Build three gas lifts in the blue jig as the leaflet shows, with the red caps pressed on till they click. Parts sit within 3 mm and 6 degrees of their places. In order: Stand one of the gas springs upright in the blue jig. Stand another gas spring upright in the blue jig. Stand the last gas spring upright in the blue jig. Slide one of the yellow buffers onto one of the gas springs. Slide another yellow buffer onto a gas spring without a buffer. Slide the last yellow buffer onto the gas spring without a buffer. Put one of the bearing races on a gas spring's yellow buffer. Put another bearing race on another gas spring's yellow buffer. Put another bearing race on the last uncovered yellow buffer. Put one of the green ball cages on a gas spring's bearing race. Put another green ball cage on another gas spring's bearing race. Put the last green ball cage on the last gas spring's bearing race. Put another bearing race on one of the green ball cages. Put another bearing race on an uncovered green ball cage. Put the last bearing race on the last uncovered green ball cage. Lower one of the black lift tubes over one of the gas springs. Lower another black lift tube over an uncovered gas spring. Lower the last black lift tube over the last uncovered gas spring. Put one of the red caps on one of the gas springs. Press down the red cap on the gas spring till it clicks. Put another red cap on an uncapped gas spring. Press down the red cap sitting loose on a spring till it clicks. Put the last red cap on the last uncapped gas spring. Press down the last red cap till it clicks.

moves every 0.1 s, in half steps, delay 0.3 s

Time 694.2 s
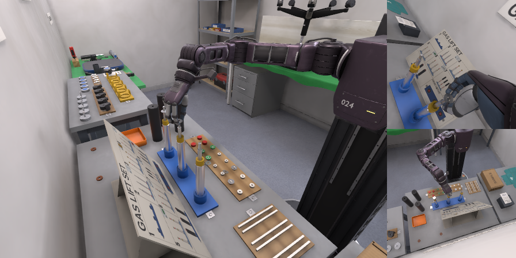C533 R486583386500600498440498420017t512525604i520553605m505555604r491536549l482535544e542546456

R502514500t500502500i500499500m500499500
Rt500499500i500501500m500501500
R502500498t500497500i500503500m500503500
Rt500495500i500505500m500505500
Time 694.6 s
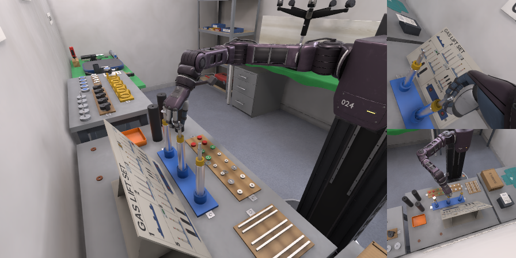C533 R486587386500600498440498420018t512524605i520554606m505555605r491536549l482535544e542547456

Rt500492499i500509499m500509500r500499502l500499502
Rt500494500i500507500m500505501r500499504l500499503
Ri500504500r500500503
Rt501499500r500500503l500500502
